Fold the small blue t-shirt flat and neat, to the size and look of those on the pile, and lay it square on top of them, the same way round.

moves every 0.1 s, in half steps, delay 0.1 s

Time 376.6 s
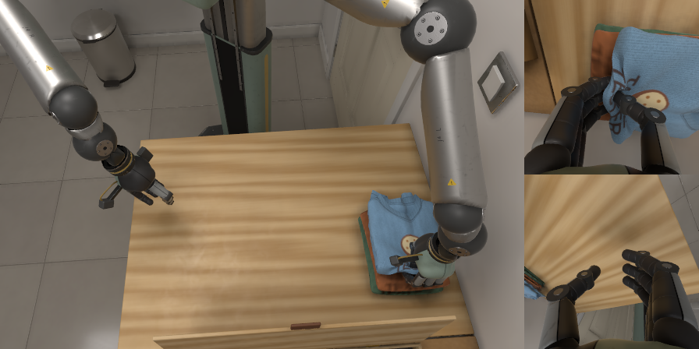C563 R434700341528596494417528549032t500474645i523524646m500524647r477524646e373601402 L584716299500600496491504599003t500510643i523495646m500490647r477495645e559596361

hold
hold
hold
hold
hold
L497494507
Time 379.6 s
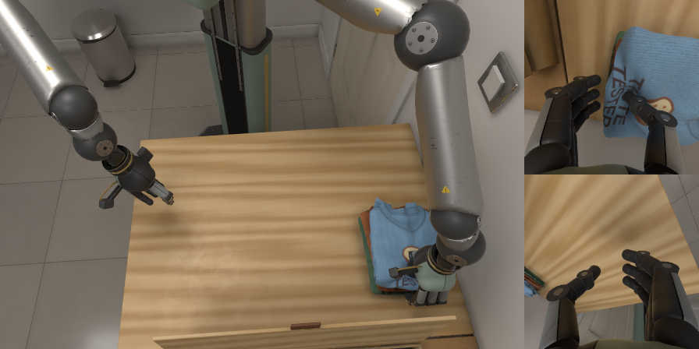C563 R434700341528596494417528549032t500474645i523524646m500524647r477524646e373601402 L582716292501599488491512599045t500532645i523471647m500469647r477471647e557596358

L500494500496500500500t500508499i500496500e492492493
L499494502e493496495
L499494502e495504496
L500494500498500499500t500502500e495504496
L499496502
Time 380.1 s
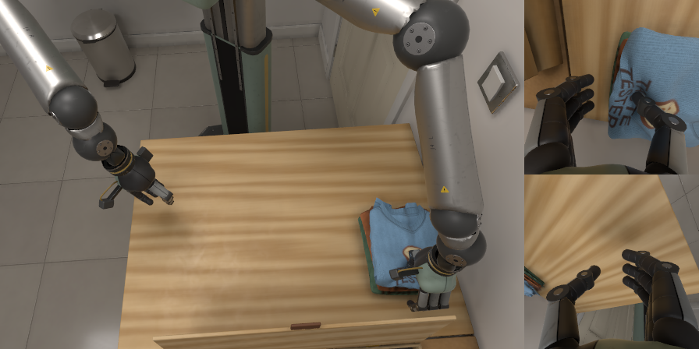C563 R434700341528596494417528549032t500474645i523524646m500524647r477524646e373601402 L582716290501599486491514599057t500540644i523466647m500466647r477466647e556596358

L497494501498500499500t500499501
L498494499t500498501
L498494499497500501500t500497501
L498494499496500500500t500497500
L500488500t500496500
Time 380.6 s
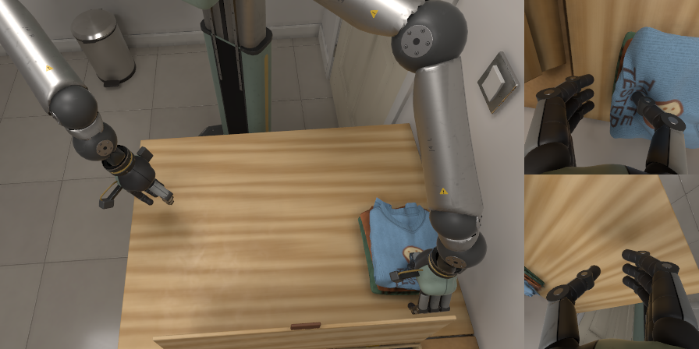C563 R434700341528596494417528549032t500474645i523524646m500524647r477524646e373601402 L582716289501599485491515598056t500539645i523466647m500465647r477466647e556596358

L499482502
L499484504498500499500
L498490506
hold
hold
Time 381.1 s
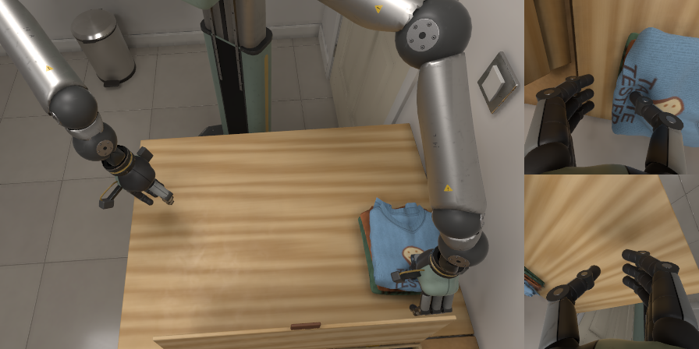C563 R434700341528596494417528549032t500474645i523524646m500524647r477524646e373601402 L582714288501599484491516598053t500536645i523466647m500465647r477466647e557595359

L500484506498500499500
L500472504496500500500
L498470506e521506523
L496474509e515502517
L497478512e509494510
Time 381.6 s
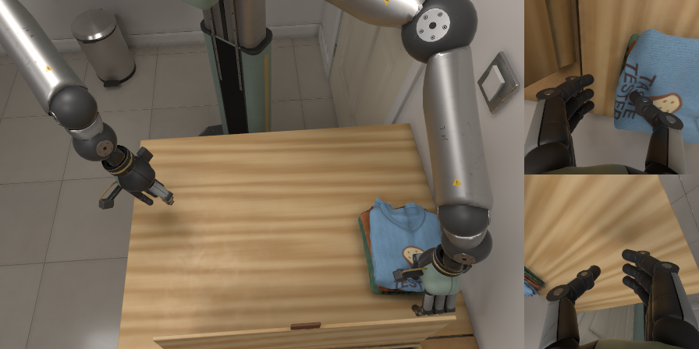C563 R434700341528596494417528549032t500474645i523524646m500524647r477524646e373601402 L582710288501598482491518598053t500536645i523466647m500465647r477466647e561596363

L498478510498502499500e503484508
L497478512e506482507
L499472514498500499500e502472505
L498464521498502499500
L498456527498506499500
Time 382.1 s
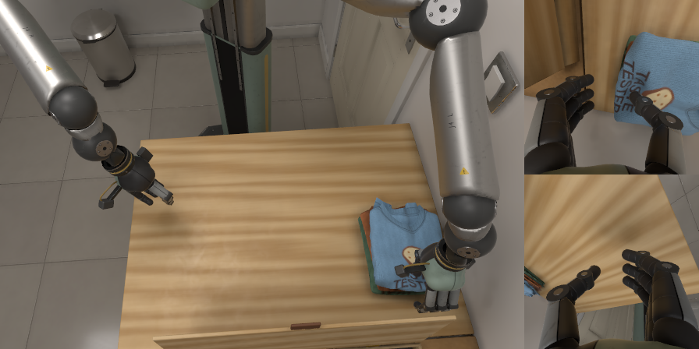C563 R434700341528596494417527549032t500474645i523524646m500524647r477524646e373601402 L582704289501598480492520598053t500536645i523466647m500465647r477466647e562586365

L496454531499510497500
L496458533499512497500
L497462533499512497500
L499466534501512498500
L499470534501512498500
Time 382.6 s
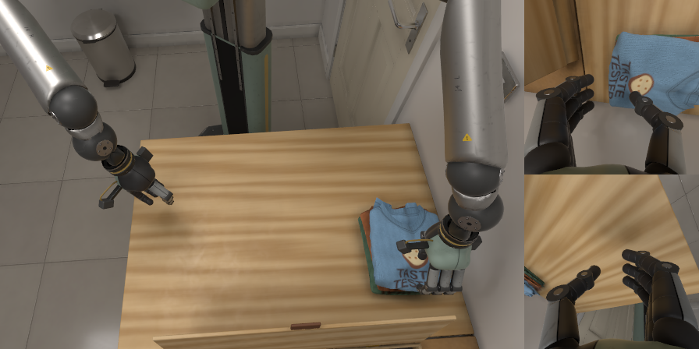C563 R434700341528596494417528549032t500474645i523524646m500524647r477524646e373601402 L581694297502598479502521598053t500536645i523466647m500465647r477466647e561570369

L498474532501514498500
L498476532503514499500
L498478532503514497500
L496480531503514497500
L497482529503516497500
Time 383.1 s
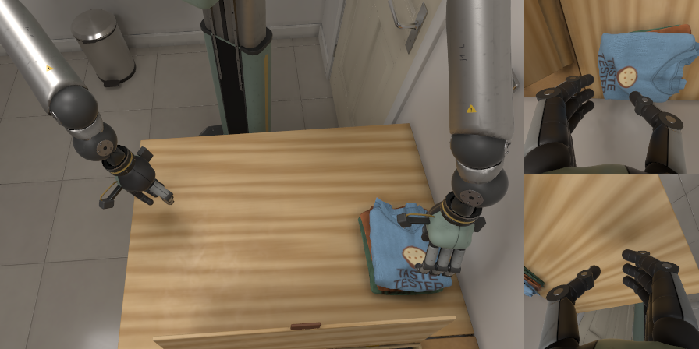C563 R434700341528596494417528549032t500474645i523524646m500524647r477524646e373601402 L581688305501598481516519597053t500536645i523466647m500465647r477466647e559561372

L499486530503514499500
L498490527504514500500
L498492525505512498500
L499494519503510499500
hold
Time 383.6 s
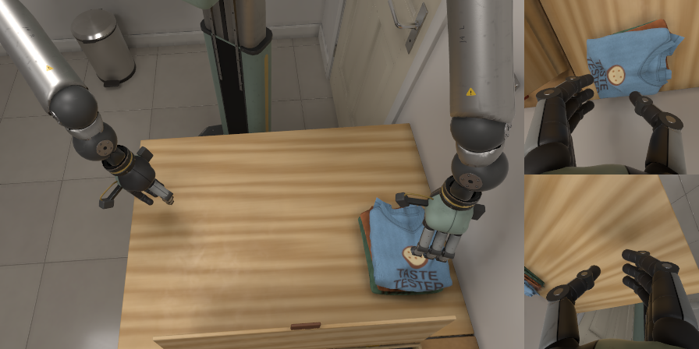C563 R434700341528596494417528549032t500474645i523524646m500524647r477524646e373601402 L581685311501599484528515595053t500536645i523466647m500465647r477466647e557557373

hold
hold
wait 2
L499500502
hold
hold
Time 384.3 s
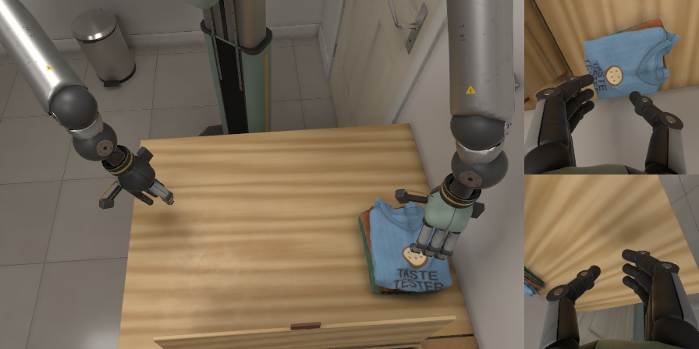C563 R434700341528596494417528549032t500474645i523524646m500524647r477524646e373601402 L581685311501599484529515594053t500536645i523466647m500465647r477466647e558557373

L499498502
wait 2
L500498511501508498500
L500498517501516496500
L498496521500522496500
L498496521499524497500
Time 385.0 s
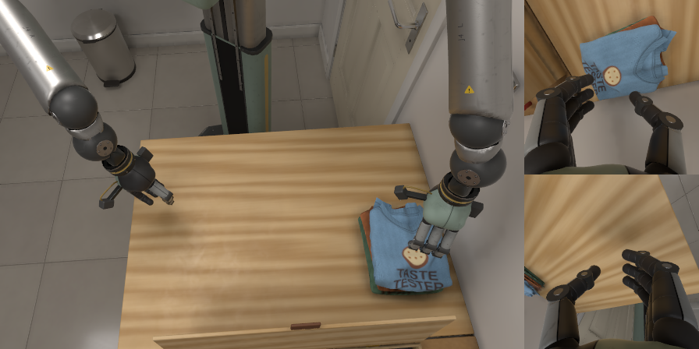C563 R434700341528596494417527549032t500474645i523524646m500524647r477524646e373601402 L581685314501599485539514591053t500536645i523466647m500465647r477466647e557556373

L499498523500526496500
L499498523501528496500
L499496523501530496500
L498496525501530496500
L498498525501532496500
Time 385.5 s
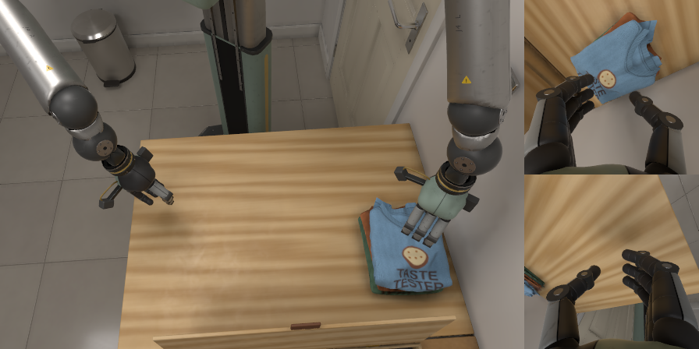C563 R434700341528596494417527549032t500474645i523524646m500524647r477524646e373601402 L580685319501599485563511577053t500536645i523466647m500465647r477466647e555553374

L498498527501532496500
L498498525500532496500
L498498525500532496500
L498500525502534494500
L497500523502534494500
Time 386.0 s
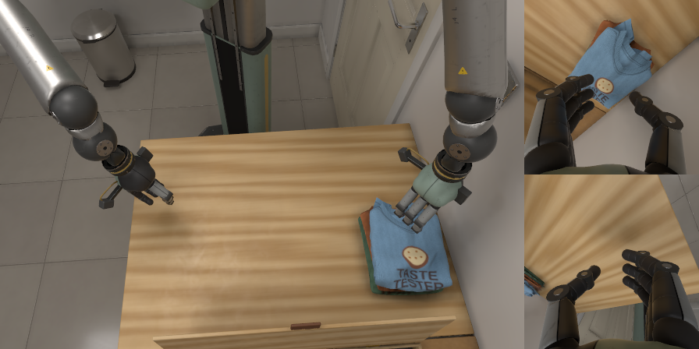C563 R434700341528596494417528549032t500474645i523524646m500524647r477524646e373601402 L580686325501599486584507554053t500536645i523466647m500465647r477466647e553550373

L497502523501532496500
L498504521501530496500
L500504522501530496500
L500506522501528496500e491504486
L499506519503526497500
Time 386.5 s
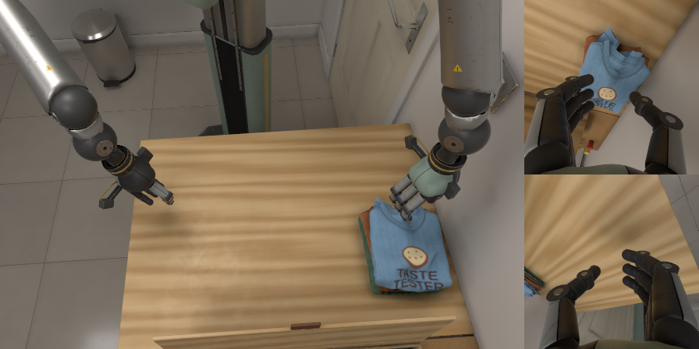C563 R434700341528596494417527549032t500474645i523524646m500524647r477524646e373601402 L580687331501599488596502528053t500536645i523466647m500465647r477466647e550550371

L498506516503526499500
L498504516501524498500
L499504514501520498500
hold
L500500506
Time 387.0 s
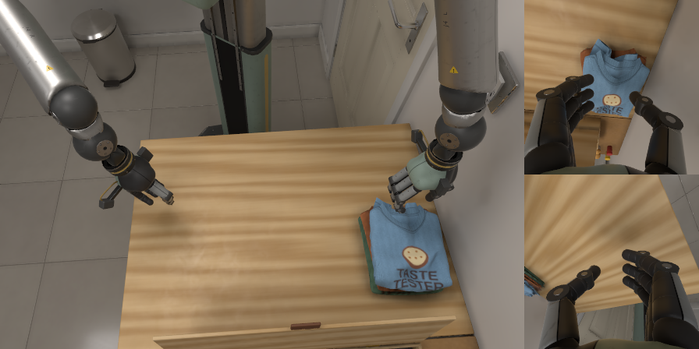C563 R434700341528596494417528549032t500474645i523524646m500524647r477524646e373601402 L580689334501599489600500509053t500536645i523466647m500465647r477466647e549550369

L499498504500500500500
hold
L499498504
L499502513496502500500
L500506522490502498500
L498510527487502499500
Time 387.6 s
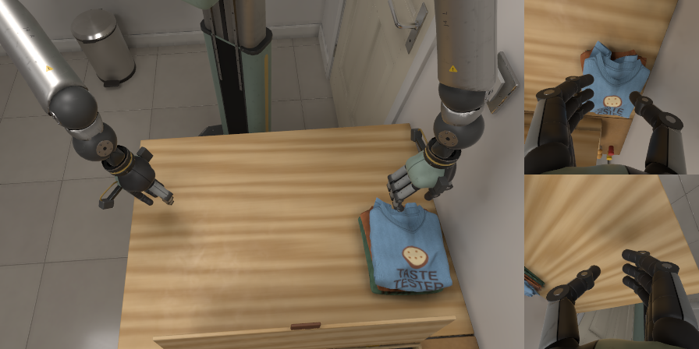C563 R434700341528596494417528549032t500474645i523524646m500524647r477524646e373601402 L579690336501599486600500508053t500536645i523466647m500465647r477466647e550550370

L496512531487502499500
L498514532486502499500
L498516532484502498500
L498518532483502500500
L498520532483502500500
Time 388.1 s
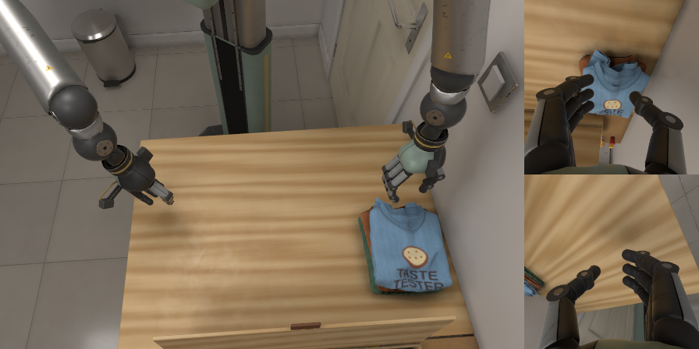C563 R434700341528596494417528549032t500474645i523524646m500524647r477524646e373601402 L579695343501596473600500506053t500536645i523466647m500465647r477466647e555553373

L499522530484500498500
L497524529484500498500
L496526526481500499500
L498526525481500499500
L499528523483500500500
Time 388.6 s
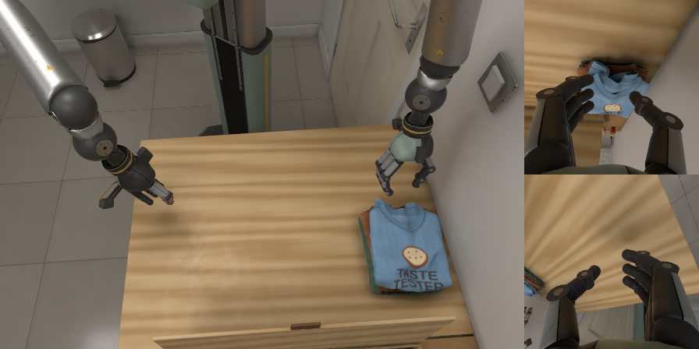C563 R434700341528596494417528549032t500474645i523524646m500524647r477524646e373601402 L579702350503591458600500506053t500536645i523466647m500465647r477466647e561562375

L498528521483500500500
L498530521483500500500
L499530519484500498500
L498530516484500498500
L499526514486500499500
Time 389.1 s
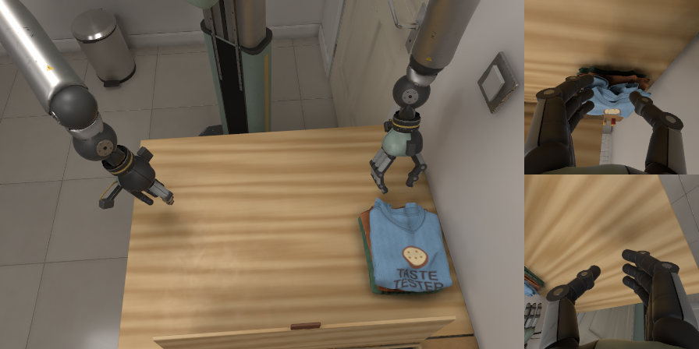C563 R434700341528596494417528549032t500474645i523524646m500524647r477524646e373601402 L578710354503583445600500506053t500536645i523466647m500465647r477466647e567579374

L500524511487500499500
L499522508489502500500
L498512506494500500500
L500502506
L499498504498500499500
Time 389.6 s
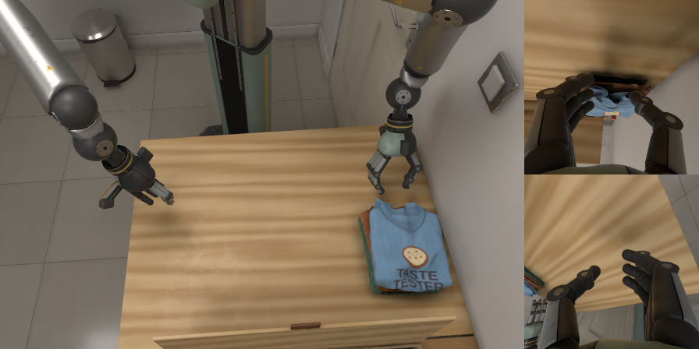C563 R434700341528596494417527549032t500474645i523524646m500524647r477524646e373601402 L578715355503579439600500506053t500536645i523466647m500465647r477466647e568589374

hold
hold
L504488489510506502500
L506478474519512501500
L507478462522516498500
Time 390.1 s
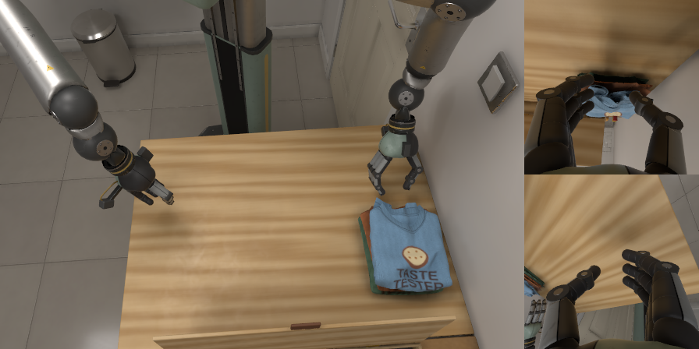C563 R434700341528596494417527549032t500474645i523524646m500524647r477524646e373601402 L579713352500583444600500501053t500536645i523466647m500465647r477466647e568582374

L508486454524518499500
L509500462522514500500
L506514479515510500500
L504520491
L501520498503502499500
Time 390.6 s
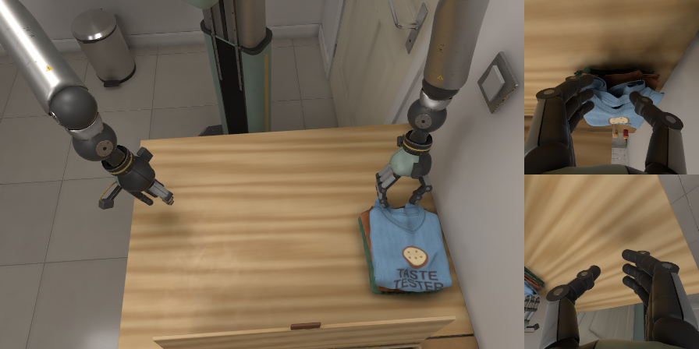C563 R434700341528596494417527549032t500474645i523524646m500524647r477524646e373601402 L581715344496590457599500490053t500536645i523466647m500465647r477466647e566576374

L497516501
L499512504
L499506504
hold
hold
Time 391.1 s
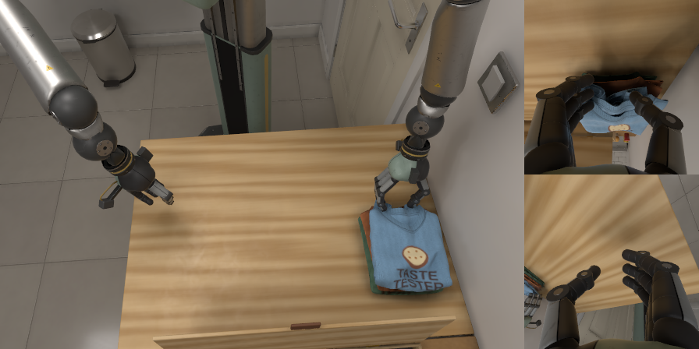C563 R434700341528596494417528549032t500474645i523524646m500524647r477524646e373601402 L580718344496591458599500489053t500536645i523466647m500465647r477466647e566579373

hold
L499502502
L499504502
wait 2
Lt500502500i500498500m500499500r500498500
L499500502500498500500t500506500i500495500m500495500r500495500
L499500502499496502500t500511500i500491500m500492500r500492500
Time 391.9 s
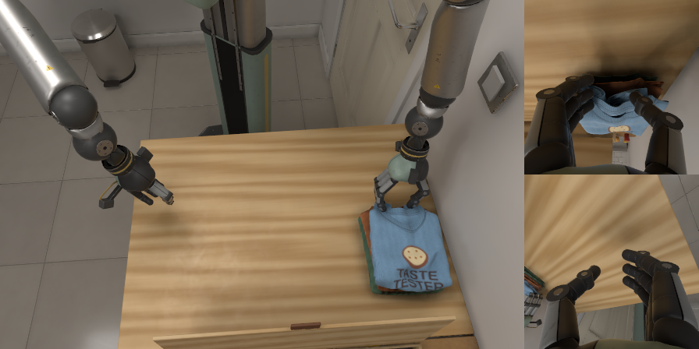C563 R434700341528596494417528549032t500474645i523524646m500524647r477524646e373601402 L580719344496591458599499489054t500536645i523465647m500465647r477465647e566579373

L501500503499496502500t500515499i500489500m500488500r500489500
L501500503500496500500t500519499i500488500m500487500r500488500
Lt500520499i500490500m500487500r500490500
L499498504500498500500t500516498m500489499
L499498504500498500500t500511498m500492499
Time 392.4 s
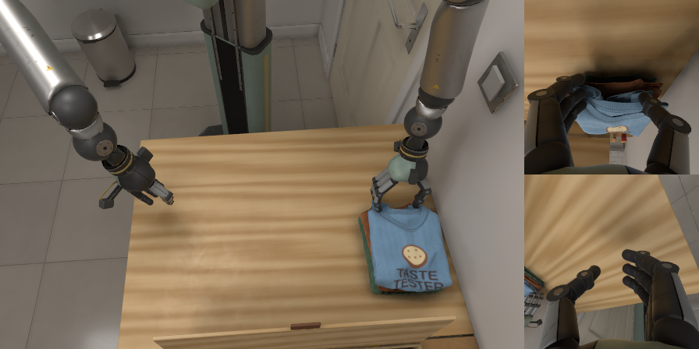C563 R434700341528596494417528549032t500474645i523524646m500524647r477524646e373601402 L581719344497591458600500493088t500556645i523451647m500451647r477451647e566579373

L499498502500498500500t500502500m500494500r500498500
L499498502500498500500t500494501m500497500
L499498502500498500500t500492501m500501500
L499498502500498500500t500493501m500503500
Lt500494501m500501501r500501500
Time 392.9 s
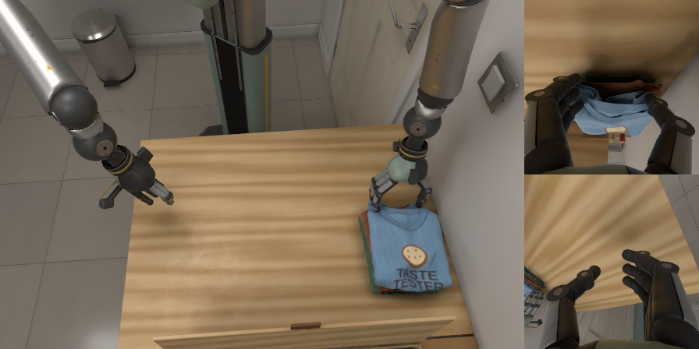C563 R434700341528596494417528549032t500474645i523524646m500524647r477524646e373601402 L580719344498591458600500495094t500556644i523449647m500445646r477449647e566579373

Lt500492501i500502500m500502501r500502500
Lt500491501i500503500m500503501r500504500
hold
Lt500494500i500503500m500504500
L499498502t500497500
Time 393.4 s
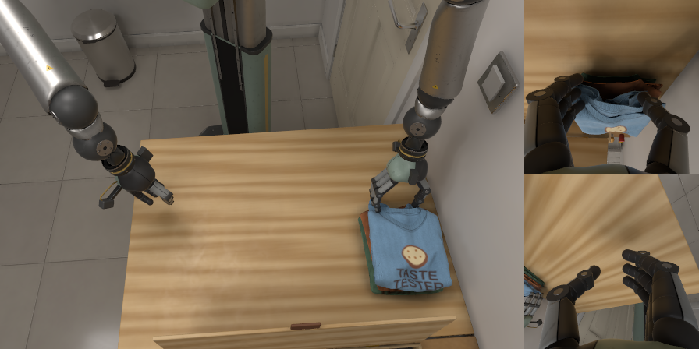C563 R434700341528596494417528549032t500474645i523524646m500524647r477524646e373601402 L580719344498591458600500495083t500548645i523451647m500447647r477452647e566579373

Lt500499500i500501500m500502500
Lt500501500
Lt500502500
L499492504
L499482504498498499500
L500476504
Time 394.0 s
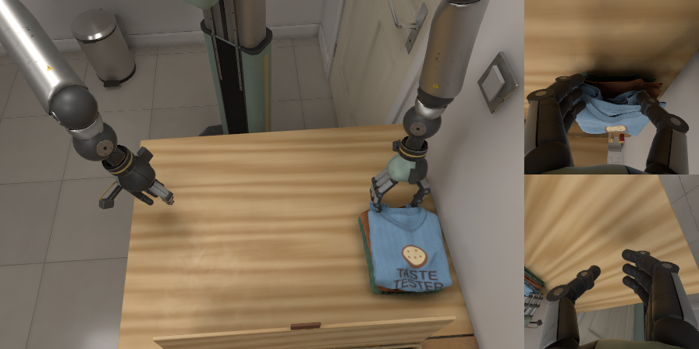C563 R434700341528596494417527549032t500474645i523524646m500524647r477524646e373601402 L580717344498591458600500496081t500547645i523452647m500449647r477452647e566577373

L500474506t500501500
L500480504
Lt500505500i500497500r500497500
Lt500505500i500496500m500499500r500496500
hold
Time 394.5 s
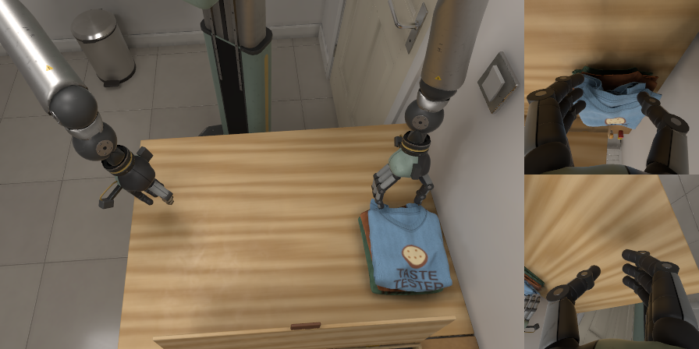C563 R434700341528596494417528549032t500474645i523524646m500524647r477524646e373601402 L580714344499590457600500496084t500550645i523451647m500449647r477451647e566574374

Lt500499500i500499500r500500499
L499496504500502500500t500494500i500504500m500503500r500504500
L499494504500506500500t500491500i500508500m500507500r500508500
Lt500489499i500511499m500510499r500510500
L499498502500502500500i500511500m500511500r500511500
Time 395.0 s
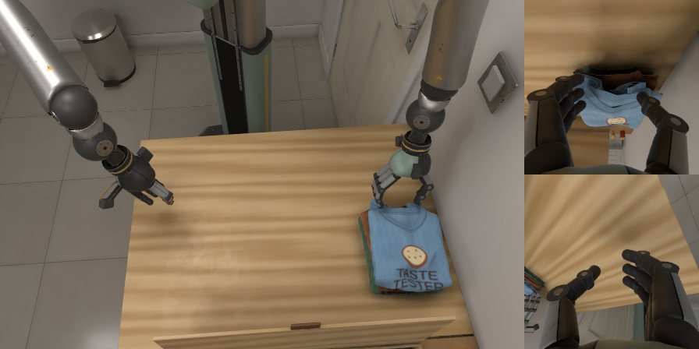C563 R434700341528596494417528549032t500474645i523524646m500524647r477524646e373601402 L580713344497591458600500493073t500545645i523456647m500454647r477456647e565574374

L499498502i500504500m500509500r500505500
Lt500496500i500504500m500505500r500505500
L500500500497500501500t500499500i500501500m500501500r500501500
L501502498493500501500t500495500i500504500m500502500r500504500
L500502500t500499500i500502500r500501500
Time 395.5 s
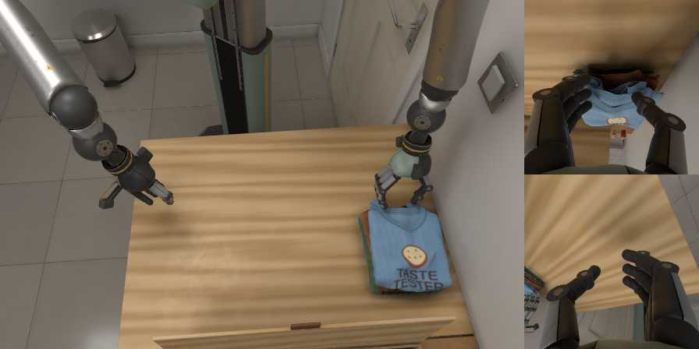C563 R434700341528596494417528549032t500474645i523524646m500524647r477524646e373601402 L580714344497590456600500493060t500539645i523462647m500462647r477463647e566575374

L500500500t500497500r500502500
L499498502498500499500t500501500r500500499
Lr500500499
Lt500501500r500499500
hold
Lr500500501
L499506502
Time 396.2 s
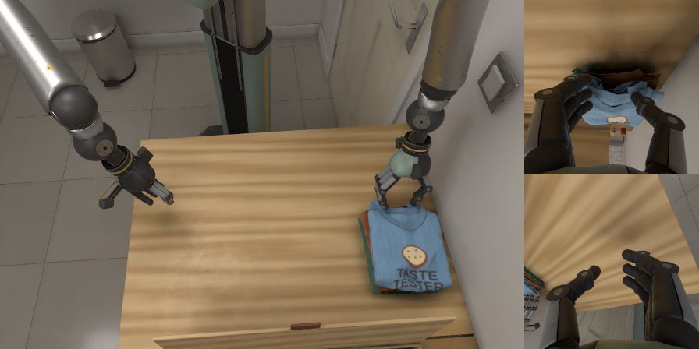C563 R434700341528596494417528549032t500474645i523524646m500524647r477524646e373601402 L580714343497589455600500493057t500538645i523464647m500463647r477463646e566576374

L500516500500502500500
L500518500
L500516500
L499514502
L499512504
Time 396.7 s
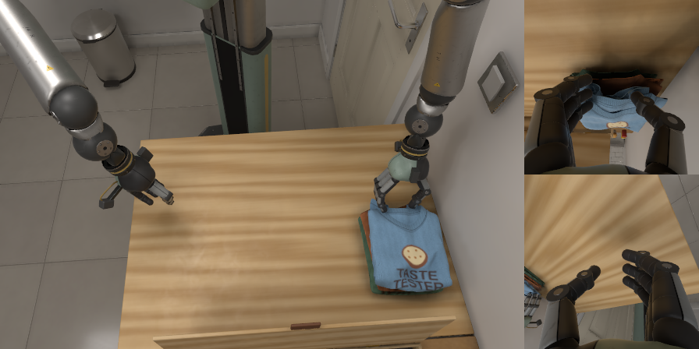C563 R434700341528596494417527549032t500474645i523524646m500524647r477524646e373601402 L581718343496589455600500492057t500538645i523464647m500463647r477464647e567580373

L500508504
hold
hold
hold
Lt500500501
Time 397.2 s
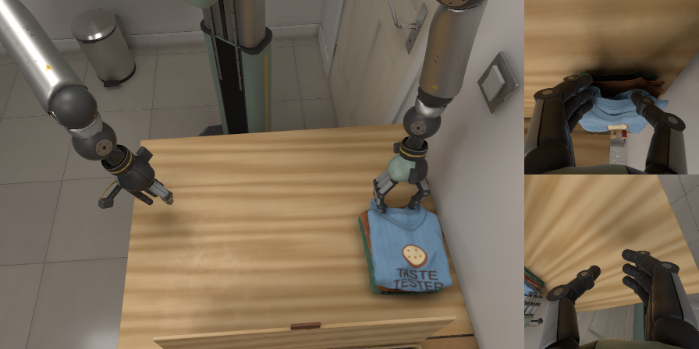C563 R433700341529596494417528549032t500474645i523524646m500524647r477524646e373601402 L581719343497589454600500492057t500538644i523464647m500463647r477464647e567581373

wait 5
Lt500503501i500498500m500498500r500498500
L499506502502498501500t500507501i500494500m500494500r500494500
L499506502502496501500t500513500i500491500m500489500r500491500
Lt500518500i500489500m500484500r500489500
L499506504499498502500t500523499i500488500m500480500r500488500
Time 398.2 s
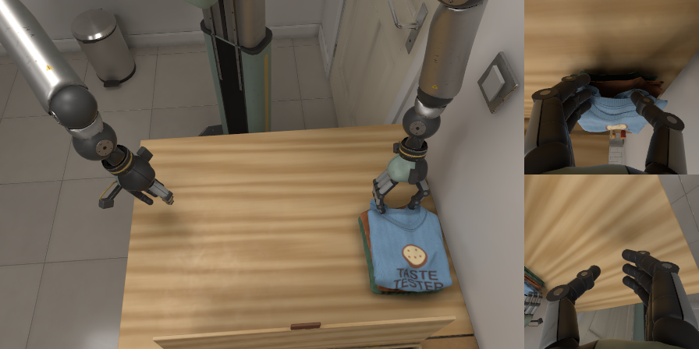C563 R433700341528596494417528549032t500474645i523524646m500524647r477524646e373601402 L581719343498589455600499494064t500541645i523458647m500460646r477458647e567581373

L499506504499498502500t500523498i500490500m500478499r500490500
Lt500519497m500479498
L496504505502498501500m500482497
Lm500486498
L497502503501498498500t500504499
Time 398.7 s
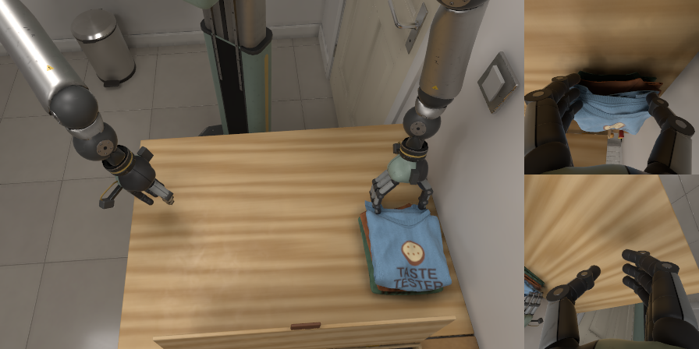C563 R434700341528596494417528549032t500474645i523524646m500524647r477524646e373601402 L581719343498589454600500496107t500564644i523447647m500440645r477447647e567581373

L499502504t500500499m500497500
L499500504500498500500t500495501m500499501
Lt500488502i500501500m500506502r500501500
Lt500484503i500503500m500510503r500503500
Lt500485502m500510502
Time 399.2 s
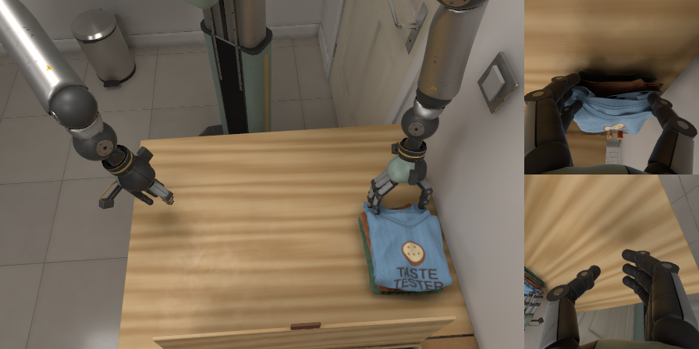C563 R434700341528596494417528549032t500474645i523524646m500524647r477524646e373601402 L581719343499589454600500497109t500561644i523447647m500435645r477447647e567581373

Li500503500
hold
hold
Lt500494500i500501500m500506501r500501500
L499502504t500496500
L498490506t500497500m500505501
